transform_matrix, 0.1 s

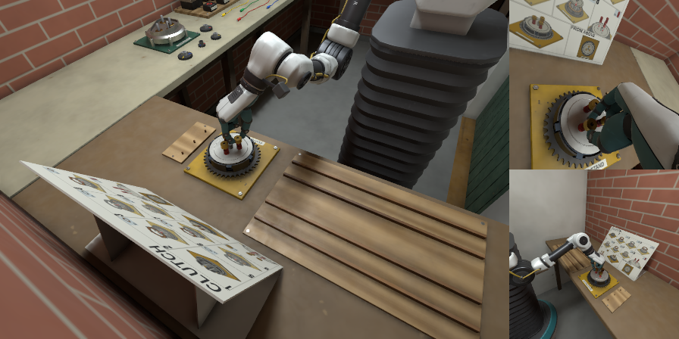R 519 -348 86, 0 1 -100, 79 -62 0, 6, tips 8 32 124, 16 61 125, 7 45 63, -10 42 56, -22 41 51. Base. Camera 917 -18 558, -53 -38 -76, -52 85 -6
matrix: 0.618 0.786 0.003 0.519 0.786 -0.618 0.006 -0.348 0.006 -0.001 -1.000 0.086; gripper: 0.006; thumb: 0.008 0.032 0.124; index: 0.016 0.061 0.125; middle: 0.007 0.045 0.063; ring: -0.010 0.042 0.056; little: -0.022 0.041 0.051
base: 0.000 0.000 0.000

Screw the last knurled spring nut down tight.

matrix: 0.618 0.786 0.000 0.518 0.786 -0.618 0.005 -0.348 0.004 -0.003 -1.000 0.087; gripper: 0.012; thumb: 0.009 0.027 0.124; index: 0.016 0.065 0.125
